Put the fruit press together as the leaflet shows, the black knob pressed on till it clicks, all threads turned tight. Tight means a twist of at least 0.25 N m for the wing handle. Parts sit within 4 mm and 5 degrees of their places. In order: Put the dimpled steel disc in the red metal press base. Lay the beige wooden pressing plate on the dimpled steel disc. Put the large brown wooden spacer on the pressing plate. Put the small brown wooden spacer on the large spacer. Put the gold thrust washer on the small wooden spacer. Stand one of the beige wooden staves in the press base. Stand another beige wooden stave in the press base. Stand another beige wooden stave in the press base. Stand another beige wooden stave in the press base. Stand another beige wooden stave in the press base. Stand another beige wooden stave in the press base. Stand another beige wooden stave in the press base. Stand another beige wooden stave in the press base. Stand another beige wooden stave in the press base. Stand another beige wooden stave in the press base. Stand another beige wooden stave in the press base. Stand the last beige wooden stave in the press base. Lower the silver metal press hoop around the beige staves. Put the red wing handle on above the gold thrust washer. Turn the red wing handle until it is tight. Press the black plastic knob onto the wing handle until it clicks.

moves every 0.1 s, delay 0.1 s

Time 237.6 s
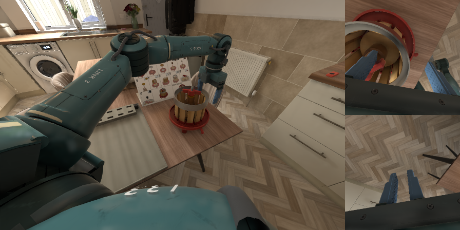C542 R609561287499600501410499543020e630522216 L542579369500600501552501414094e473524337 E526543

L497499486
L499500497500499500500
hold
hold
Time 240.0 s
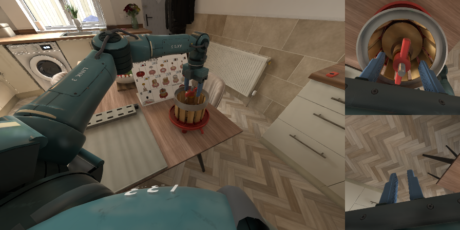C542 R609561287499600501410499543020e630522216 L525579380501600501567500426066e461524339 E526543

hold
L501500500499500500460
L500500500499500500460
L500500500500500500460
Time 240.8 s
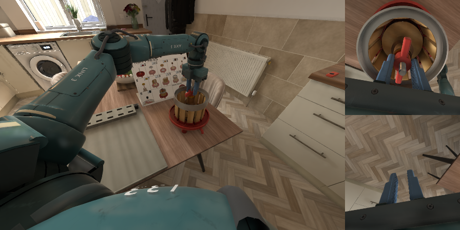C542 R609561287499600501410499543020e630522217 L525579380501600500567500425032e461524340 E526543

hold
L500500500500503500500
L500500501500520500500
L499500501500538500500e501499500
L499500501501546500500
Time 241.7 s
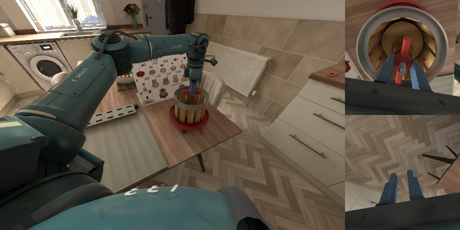C542 R609561287499600501410499543020e630522217 L525579380500600500490500400032e461525340 E526543

L500500501500545500500
L500500501500528500500
hold
hold
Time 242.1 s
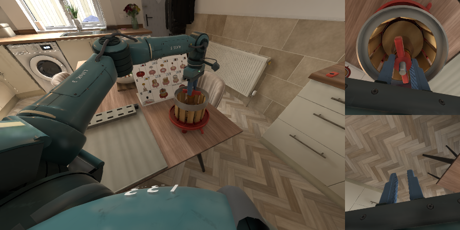C542 R609561287499600501410499543020e630522217 L525579380500600501437501423030e460526340 E526543

hold
L500500500500502500523
hold
hold
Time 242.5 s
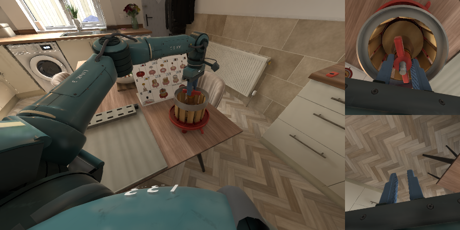C542 R609561287499600501410499543020e630522216 L524579380500600501435501424037e460526340 E526543

hold
hold
hold
L500494500
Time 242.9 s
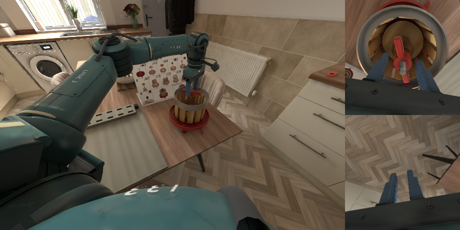C542 R609561287499600501410499543020e630522216 L525579380500600501435501424052e460526340 E526543

L500484500
L496475501
L488469504
L479474507500496500492
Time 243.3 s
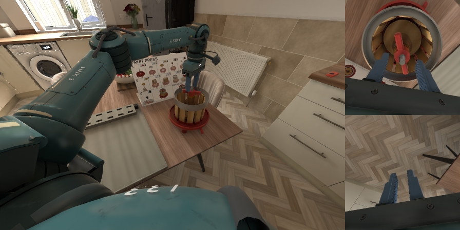C542 R609561287499600501410499543020e630522217 L523571381500600501434501425052e460523339 E526543

L474490508500490500500
L470506509500485500500
L468515511500483500500
L464520512500483500500e472506501
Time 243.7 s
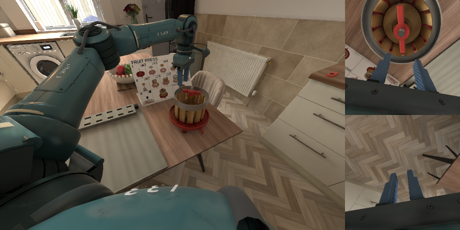C542 R609561287499600501410499543020e630522216 L511568385500600501448501415044e452521339 E526543

L461524512500483500500e469507499
L459525513500483500500
L459527513499483500500
L459527513499483500500
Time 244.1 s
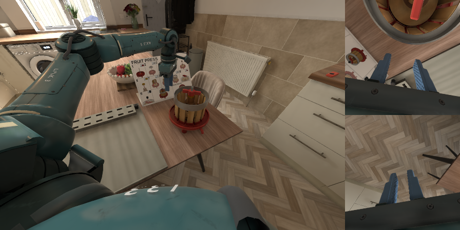C542 R609561287499600501410499543020e630522216 L494579390501600501472501404044e439525339 E526543

L459527513500483500500
L459527513501483500500
L459527513500484500500
L458527513500484500500
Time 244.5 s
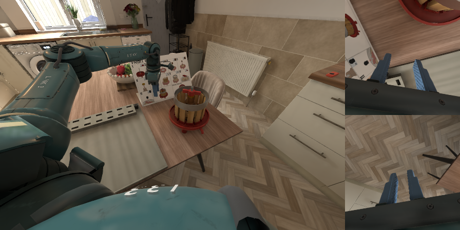C542 R609561287499600501410499543020e630522216 L476591396501600501497501400044e428530338 E526543

L458527514500483500500
L458528513500483500500
L459527513500484500500
L461526513500484500500
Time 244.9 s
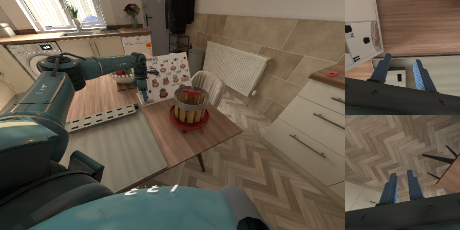C542 R609561287499600501410499543020e630522216 L458603402501600500523500403044e422536336 E526543

L463524512501485501500
L469520510501488501500
L478514507500491500500
L488508504500495500500
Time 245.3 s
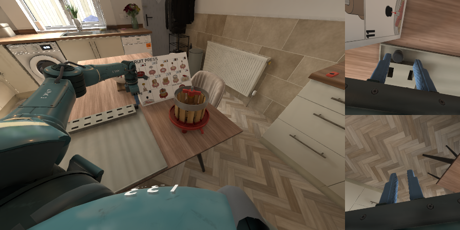C542 R609561287499600501410499543020e630522216 L443613407501600501542500409044e420542336 E526543

hold
hold
L500500500
hold
L499506500500499500500
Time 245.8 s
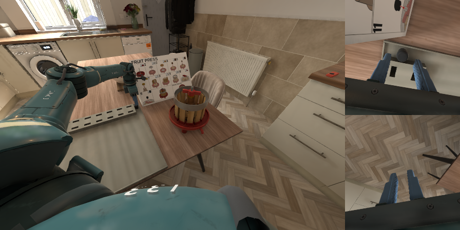C542 R609561287499600501410499543020e630522216 L441614407501600501545500411044e421543336 E526543

L498515500
L499520500
L499520499
L500515500
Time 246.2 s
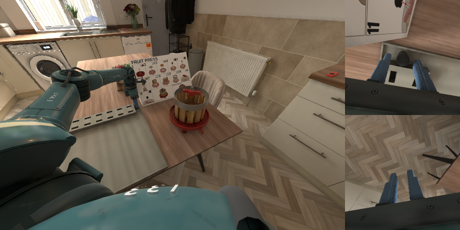C542 R609561287499600501410499543020e630522216 L440620407501600501545500411044e422546336 E526543

hold
hold
L500500500
L500500500500500500460
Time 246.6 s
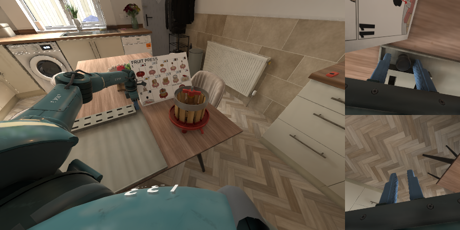C542 R609561287499600501410499543020e630522217 L440623407501600501545500411044e423548336 E526543

L500500500500500500460
L500500500500500500461
hold
hold
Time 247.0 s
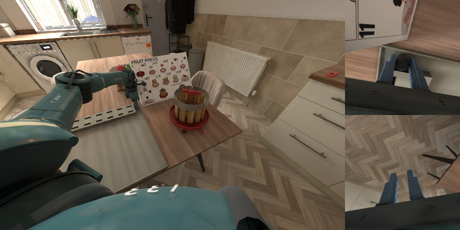C542 R609561287499600501410499543020e630522217 L440623407501600501545500411026e423548336 E526543

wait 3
L500490500e498492500
L503478499e494485498
L514470495500498500500e493481499
L527469491500495500500
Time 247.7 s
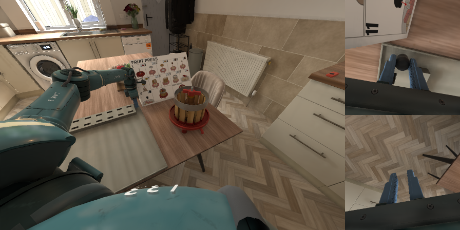C542 R609561287499600501410499543020e630522216 L441619407501600501545500411026e422545336 E526543

L535468489500491500500
L539467488499488500500
L541468488499487500500
L540469487500488500500
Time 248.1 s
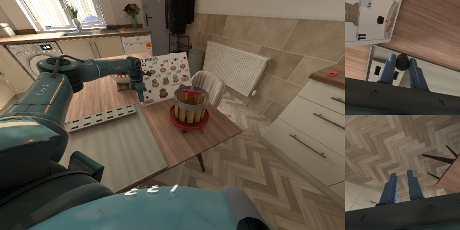C542 R609560287499600501410499543020e630522217 L455604403501600501556500417026e421537336 E526543

L540469487500488500500
L541469487500489500500
L541470488499489500500
L540470488499489500500
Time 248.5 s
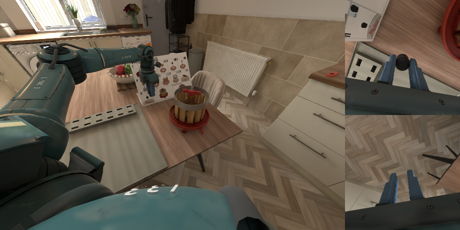C542 R609560287499600501410499543020e630522217 L473591397500600501570501429026e426530337 E526543

L540469487500489500500
L540470487500489500500
L541471487500488500500
L543473487500488500500e530483500
